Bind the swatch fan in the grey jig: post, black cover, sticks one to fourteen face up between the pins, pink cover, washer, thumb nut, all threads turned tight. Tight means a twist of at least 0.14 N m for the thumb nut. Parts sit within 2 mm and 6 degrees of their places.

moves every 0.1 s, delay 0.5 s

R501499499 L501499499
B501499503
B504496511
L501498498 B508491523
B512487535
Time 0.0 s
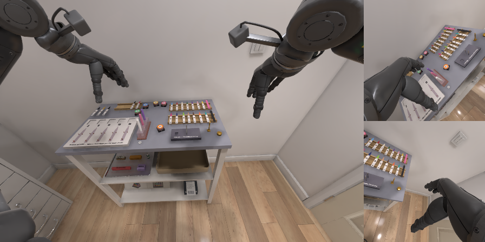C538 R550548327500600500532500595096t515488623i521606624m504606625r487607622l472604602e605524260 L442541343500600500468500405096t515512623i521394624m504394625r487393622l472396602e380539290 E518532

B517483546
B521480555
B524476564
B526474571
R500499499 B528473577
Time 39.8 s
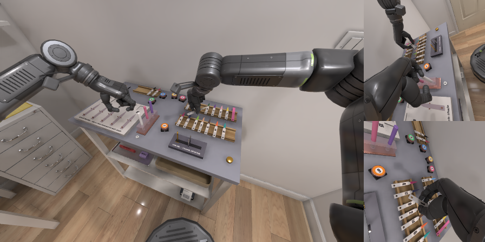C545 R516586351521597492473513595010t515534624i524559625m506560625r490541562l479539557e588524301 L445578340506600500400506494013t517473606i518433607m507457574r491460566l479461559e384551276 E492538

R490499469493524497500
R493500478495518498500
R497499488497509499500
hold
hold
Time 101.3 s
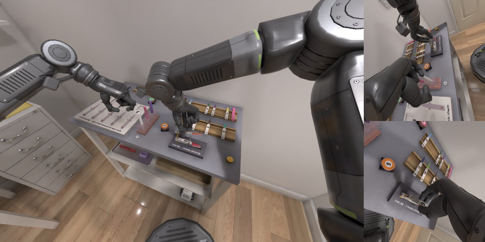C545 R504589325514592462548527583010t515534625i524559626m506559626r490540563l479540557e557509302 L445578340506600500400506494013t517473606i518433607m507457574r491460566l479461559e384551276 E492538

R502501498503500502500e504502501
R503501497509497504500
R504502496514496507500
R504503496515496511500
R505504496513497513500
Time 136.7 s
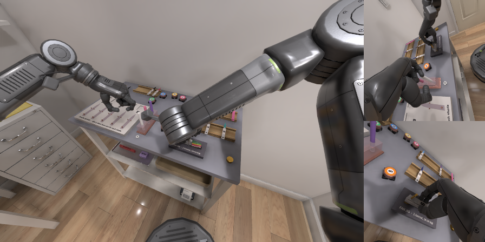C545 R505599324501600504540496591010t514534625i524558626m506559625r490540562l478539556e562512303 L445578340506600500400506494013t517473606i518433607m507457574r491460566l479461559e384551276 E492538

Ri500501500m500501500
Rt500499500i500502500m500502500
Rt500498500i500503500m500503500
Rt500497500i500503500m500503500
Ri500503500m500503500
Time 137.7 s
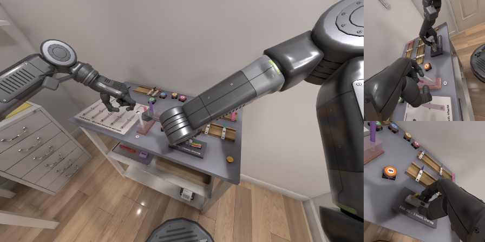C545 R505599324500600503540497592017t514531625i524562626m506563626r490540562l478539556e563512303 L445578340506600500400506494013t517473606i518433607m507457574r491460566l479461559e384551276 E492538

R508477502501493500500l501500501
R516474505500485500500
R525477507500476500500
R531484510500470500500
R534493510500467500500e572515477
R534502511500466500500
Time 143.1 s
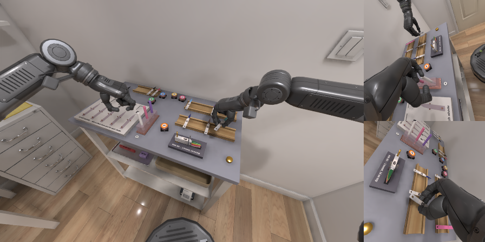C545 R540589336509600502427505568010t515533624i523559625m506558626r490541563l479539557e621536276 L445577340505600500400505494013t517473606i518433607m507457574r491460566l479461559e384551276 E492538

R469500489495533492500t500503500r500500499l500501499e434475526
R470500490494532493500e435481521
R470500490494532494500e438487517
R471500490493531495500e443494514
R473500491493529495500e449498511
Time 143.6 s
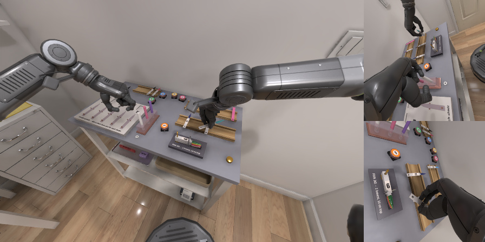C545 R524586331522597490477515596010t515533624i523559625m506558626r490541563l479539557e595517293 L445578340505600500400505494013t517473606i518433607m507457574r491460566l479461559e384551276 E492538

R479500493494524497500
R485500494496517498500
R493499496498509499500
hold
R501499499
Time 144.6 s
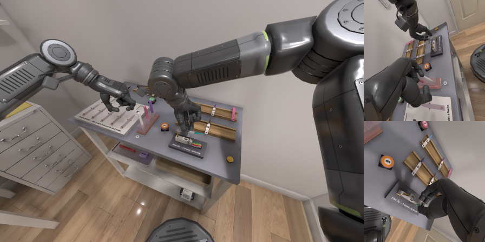C545 R506587324517591462544528585010t515533625i523559625m506557626r490541562l478540556e561512303 L445578339506600500400506494013t517473606i518433607m507457574r491460566l479461559e384551276 E492538

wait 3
R497500500500498503500
R494501500499497504500
R494502500499497504500
R497503500
R500503500
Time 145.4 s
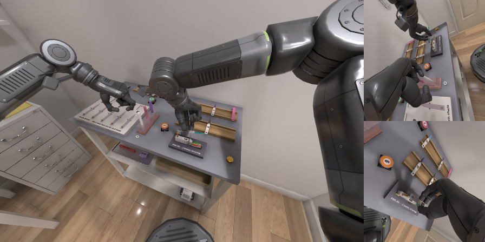C545 R506587324517591462543528586010t515533625i523559625m506557626r490541562l478540556e561512303 L445578340506600500400506494013t517473606i518433607m507457574r491460566l479461559e384551276 E492538

R501504499
R501504499
R501504499501501500500
R500503500501502500500
R500503500500503500500
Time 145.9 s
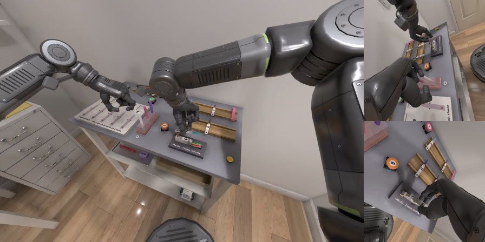C545 R504588325514591461539531587010t515533625i523559625m506557626r490541562l478540556e562513303 L445578340506600500400506494013t517473606i518433607m507457574r491460566l479461559e384551276 E492538

R500503500
R501503500500502500500
R501503499502500501500
R502502499504499502500
R503501497508498505500
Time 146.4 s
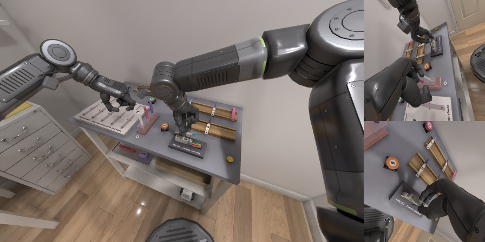C545 R504590325514591462541530586010t515533625i523559625m506557626r490541562l478540556e561514304 L445578340506600500400506494013t517473606i518433607m507457574r491460566l479461559e384551276 E492538

R504502496513497507500
R504503495515497511500e520493493
R504504496514497512500e521494493
R504503497510497511500
R503503498507497507500
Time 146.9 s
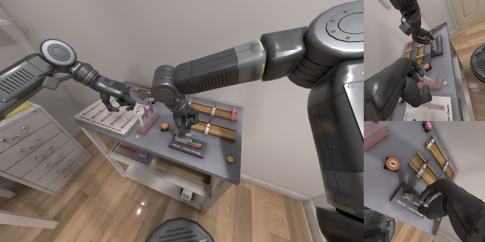C545 R504592325512592464541528587010t515533625i523559625m506557626r490541562l478540556e561515304 L445578339506600500400506494013t517473606i518433607m507457574r491460566l479461559e384551276 E492538

R502503498504497504500
R502502498504497502500
R501502498506497500500
R501501498509498498500
R500502497510499496500
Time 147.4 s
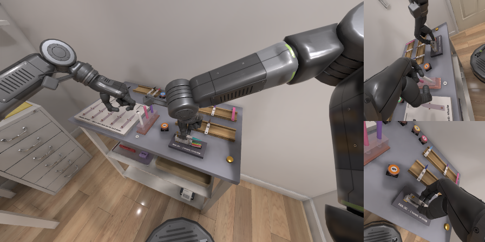C545 R505594325498599484533516593010t515533625i523559625m506557626r490541562l478540556e570512302 L445577340506600500400506494013t517473606i518433607m507457574r491460566l479461559e384551276 E492538

R499503497511501495500
R500507498508501497500
R500509498
R502507499
hold
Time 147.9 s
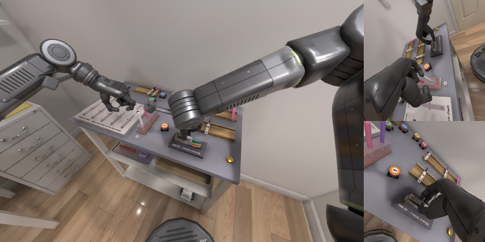C545 R505595324498600494529506595010t515533625i523559625m506557626r490541562l478540556e571512301 L445578340506600500400506494013t517473606i518433607m507457574r491460566l479461559e384551276 E492538

hold
hold
Rt499504499
hold
Rt500502499i500499500m500499499
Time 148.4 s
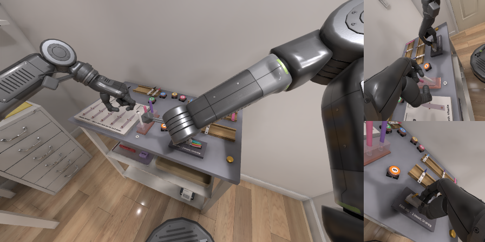C545 R505598324502600503530497595010t515533625i523559625m506557626r490541562l478540556e565512302 L445578340506600500400506494013t517473606i518433607m507457574r491460566l479461559e384551276 E492538

Rt501500500i500501500m500499500
Rt500499500m500501500
Rt500498500i500502500m500502500
Rt500498500i500503500m500503500
Rt500497500i500503500m500504500
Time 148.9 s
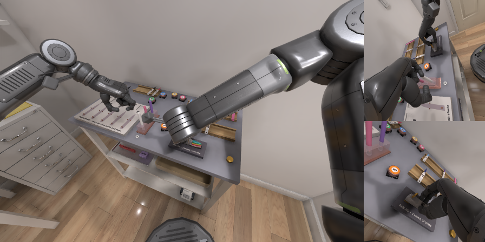C545 R505598324502600503530497595010t514533625i523559625m506557626r490541562l478540556e565512302 L445578340506600500400506494013t517473606i518433607m507457574r491460566l479461559e384551276 E492538

Rt500499500i500501500m500504500r500500502l500500501
Rl500500502
R501494500t500501499r500500502
R501486501500499501500r500500502
R501478508500494501500t500501500
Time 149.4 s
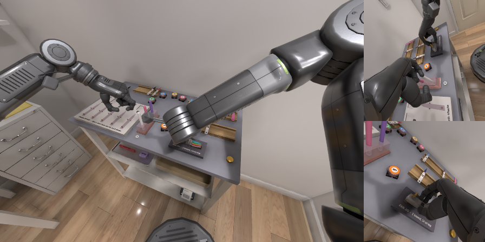C545 R505598324502600503530497595016t515530625i523562625m506560626r490541562l478540556e565512302 L445578340506600500400506494013t517473606i518433607m507457574r491460566l479461559e384551276 E492538

R503474518500487500500i500501500m500499499r500499501l501499501e524492490
R505477531501480500500e531498491
R506485541501473500500e536508494
R506495547500469501500e537519499
R506503550500467500500e533524502
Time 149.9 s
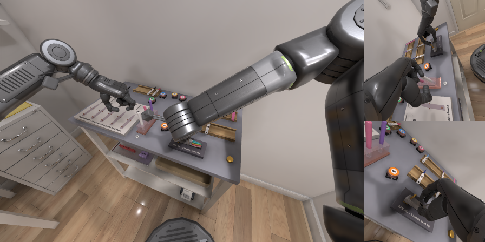C545 R505595325501600502529497596018t515530624i523562625m506563626r490541565l478540558e566511302 L445578340506600500400506494013t517473606i518433607m507457574r491460566l479461559e384551276 E492538

R507507550500467501500e526526504
R506511549500467501500
R506512548500468501500
R505513545501470501500
R505511544501471501500
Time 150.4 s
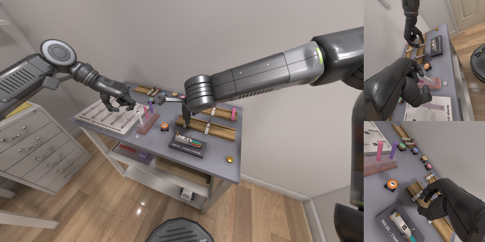C545 R507589342500600502491498600017t515531625i523563625m506562625r490540566l479539559e580512298 L445578340506600500400506494013t517473606i518433607m507457574r491460566l479461559e384551276 E492538

R504511544501471501500e498548516
R504510543501472500500e490558519
R505512542501472500500
R505510540501473500500
R504509535501476501500
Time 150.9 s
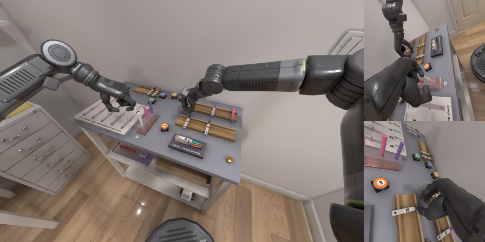C545 R509594364499600502444498583017t515531625i523563625m506562625r490540566l479539559e588525301 L445578340506600500400506494013t517473606i518433607m507457574r491460566l479461559e384551276 E492538

R503506527501481500500
R503504517501487500500
R502501507
hold
hold
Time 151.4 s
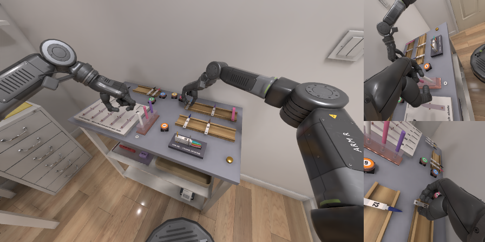C545 R512600386497600500412497547017t515531625i523563625m506562625r490540566l479539559e577550311 L445578339505600500400505494013t517473606i518433607m507457574r491460566l479461559e384551275 E492538

hold
hold
R500504499
R500509499
R501512499
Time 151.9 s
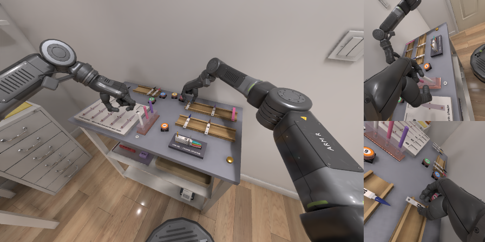C545 R513601390497600501407497537017t515531625i523563625m506562625r490540566l479539559e569553313 L445578339506600500400506494013t517473606i518433607m507457574r491460566l479461559e384551276 E492538

R501510499
R501507499
R500504498t500504500i500497500m500498501
Rt500506500i500495500m500496501
R501500498t500506500i500495500m500495500
Rt500501500i500495500m500494500
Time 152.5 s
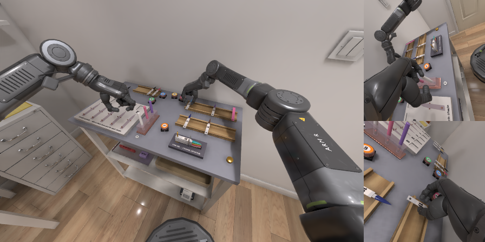C545 R513604391497600501407497537017t515531625i523563625m506562625r490540566l479539559e569555313 L445578339506600500400506494013t517473606i518433607m507457574r491460566l479461559e384551276 E492538

Rt500504498i500499499m500498498r500500499
Rm500499498r500500498l500500499
R500499499m500500499l500500498
R500494499r500501498
R500489499
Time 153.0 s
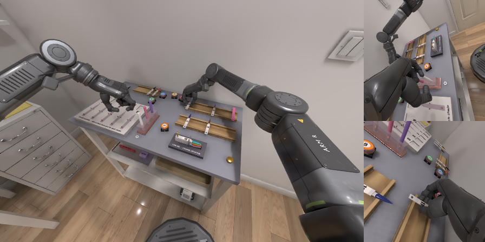C545 R513606391497600501407497537011t515534625i524560626m506560626r490540566l479539559e569556313 L445578339506600500400506494013t517473606i518433607m507457574r491460566l479461559e384551276 E492538

R501483499
R501481498
R500478492501505499500e513483498
R499476484502510497500
R498470473502518495500
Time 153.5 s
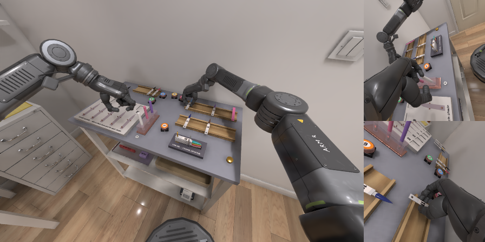C545 R513606391497600501407497537010t515535624i524560625m506560626r490540564l479539558e569556313 L445578339506600500400506494013t517473606i518433607m507457574r491460566l479461559e384551276 E492538

R497465465502523494500
R495468458501528493500
R494478455500531492500
R494489453499532492500e498454487
R495496454499533492500e489457488
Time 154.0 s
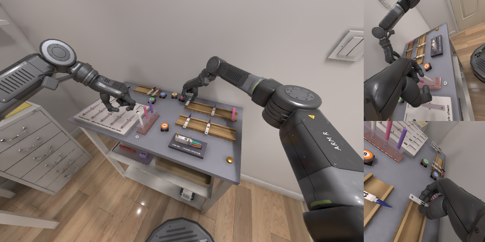C545 R512597387500600502410499544010t515535624i524560625m506560626r490541563l479539557e578546311 L445578339506600500400506494013t517473606i518433607m507457574r491460566l479461559e384551275 E492538

R495499454498533491500e481464492
R495500454497533491500e474471495
R495499455496533492500t501503500r500500499l500501499e471476497
R496500455495532492500e470479497
R496500455494532493500e468483498
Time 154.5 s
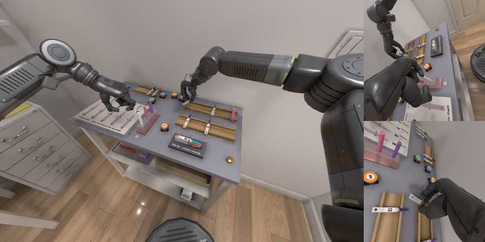C545 R510586368513599501440507580010t515535624i524560625m506560626r490541563l479539557e583524304 L445578340506600500400506494013t517473606i518433607m507457574r491460566l479461559e384551276 E492538

R496500455493532493500e468487499
R496500455492532494500e471490499
R496500456491531495500e474492499
R497500462492527497500
R498500471494520498500
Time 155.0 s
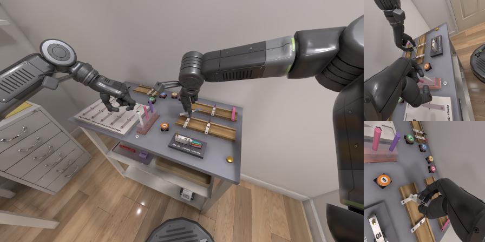C545 R509586349522597488485516598011t515535625i524560625m506560626r490541563l478540556e574514302 L445578339506600500400506494013t517473606i518433607m507457574r491460566l479461559e384551276 E492538

R499499482496512499500
hold
hold
hold
hold
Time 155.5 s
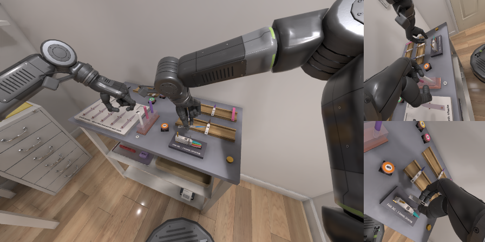C545 R507587329520592467534525591011t515535625i524560625m506560626r490541562l478540556e562509301 L445578340506600500400506494013t517473606i518433607m507457574r491460566l479461559e384551276 E492538

hold
R497500499500501501500
R494501499500502501500
R494502499
R496503500
R499504500
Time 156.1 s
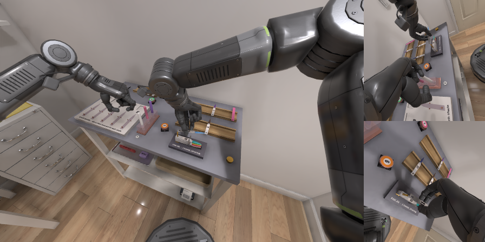C545 R506587324517591462543528586011t515535625i524560625m506560626r490541562l478540556e560509301 L445578340506600500400506494013t517473606i518433607m507457574r491460566l479461559e384551276 E492538

R501504500
R502504499
R501503499500501501500
R501503500500502500500
R500503500500503500500
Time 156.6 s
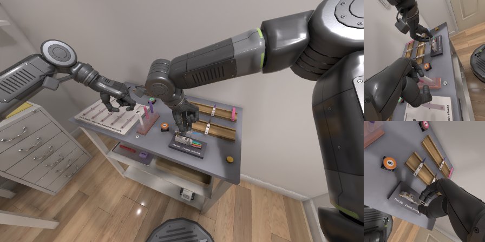C545 R504588325516591462545528585011t515535625i524560625m506560626r490541562l478540556e558509302 L445578340506600500400506494013t517473606i518433607m507457574r491460566l479461559e384551276 E492538

R500504500
R500504500501502500500e501507504
R501502499502501501500e504509505
R502501498503500502500e508508504
R503501497508498505500
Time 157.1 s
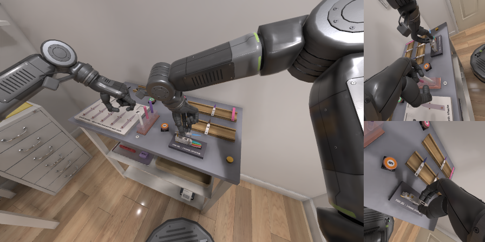C545 R504590325515591461546528584011t515535625i524560625m506560626r490541562l478540556e557511302 L445578340506600500400506494013t517473606i518433607m507457574r491460566l479461559e384551276 E492538

R504503496513496508500
R504503496515496511500
R505504495514497512500
R504503497510498510500
R503503498507497507500
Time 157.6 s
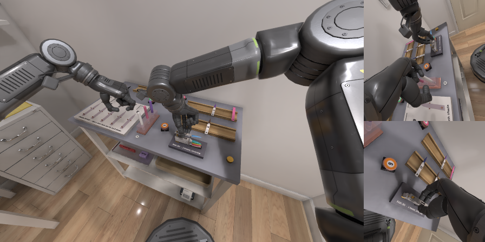C545 R504591325513592464547527584011t515535625i524560625m506560626r490541562l478540556e558513304 L445577339506600500400506494013t517473606i518433607m507457574r491460566l479461559e384551276 E492538

R502503499505497504500
R502503498504497502500
R501502498506497500500
R501501498508497498500
R500502497511499496500
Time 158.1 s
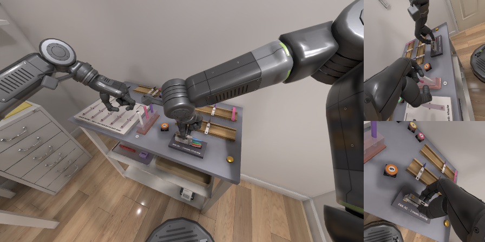C545 R504593324499599484539515591011t515535625i524560625m506560626r490541562l478540556e567511302 L445577339506600500400506494013t517473606i518433607m507457574r491460566l479461559e384551276 E492538

R499504497511501496500
R499506497508501497500
R501506498504501499500t499504499
R502504499
hold
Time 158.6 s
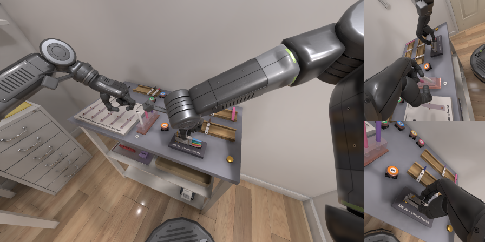C545 R505595324499600494534506594011t515535625i524560625m506560626r490541562l478540556e568511301 L445577339506600500400506494013t517473606i518433607m507457574r491460566l479461559e384551276 E492538

hold
hold
hold
Rt501503499
Rt500501500i500499500m500499500
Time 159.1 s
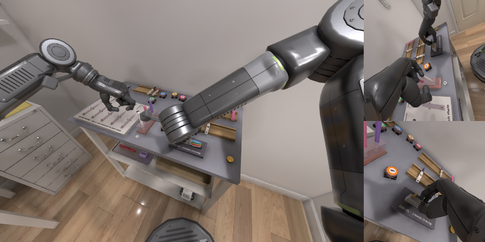C545 R505598324502600503536496593010t515535625i524560625m506560626r490541562l478540556e563511302 L445577339506600500400506494013t517473606i518433607m507457574r491460566l479461559e384551276 E492538

Rt500499500i500501500m500501500
Rt500499500i500502500m500502500
Rt500498500i500503500m500502500
Rt500497500i500503500m500503500
Rt500497500i500501500m500502500r500500501l500500501
Ri500499500m500501500r500500502l500500502
R501498499i500499500l500499502
R501490500500499501500m500499499r500500502l501499502e503493495
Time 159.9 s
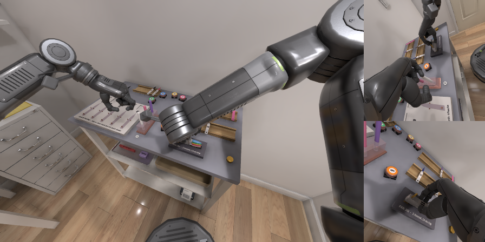C545 R505598324502600503536496593013t515534625i524562625m506562626r490541562l478540556e563511302 L445577339506600500400506494013t517473606i518433607m507457574r491460566l479461559e384551276 E492538

R501482502500496501500
R502476507500489500500r500499501
R502477511500482500500
R503483518500474500500r500500501
R504491521500470501500
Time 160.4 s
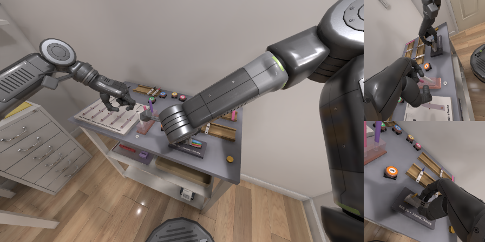C545 R505597324502600503536496593018t515531625i524563625m506564626r490541564l478539558e563511302 L445577339506600500400506494013t517473606i518433607m507457574r491460566l479461559e384551276 E492538

R505500523500467500500e540516497
R504506523500467501500e536519498
R503509523500466501500e532520498
R504511523500466501500e529522499
R504512523501466500500e523521500
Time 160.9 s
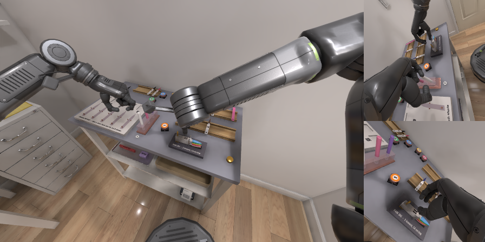C545 R505589329501600503510497599017t515531625i524563625m506563625r490540566l479539559e572508298 L445578340506600500400506494013t517473606i518433607m507457574r491460566l479461559e384551276 E492538

R504512523501467500500e517521502
R503512522500468501500e511520504
R503511522500469501500e510527507
R503511522501469500500e508538511
R503511521501469500500
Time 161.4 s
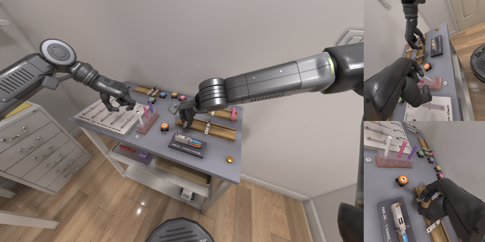C545 R507592340499600502457498590017t515531625i524563625m506563625r490540566l479539559e589516297 L445577339506600500400506494013t517473606i518433607m507457574r491460566l479461559e384551276 E492538

R503510517500474500500
R502506513500479501500
R501503507501487501500
hold
hold
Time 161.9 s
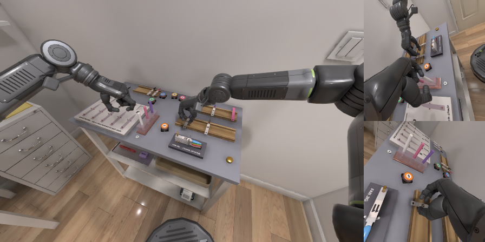C545 R508599351498600502419497558017t515531625i524563625m506563625r490540566l479539559e595528299 L445578340506600500400506494013t517473606i518433607m507457574r491460566l479461559e384551276 E492538

hold
hold
R500504499
R500509499
R500512499
